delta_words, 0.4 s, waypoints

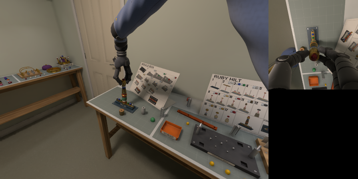R -79 301 680, 0 100 0, 70 0 72, 26, tips 0 -24 176, 15 23 178, -15 24 178. Base. Head 2 28. Camera 1364, 0 47 88, 100 0 0

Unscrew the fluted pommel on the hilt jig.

R up 2 tipaway 0 open 1t500498500i500501500m500501500 B500500500
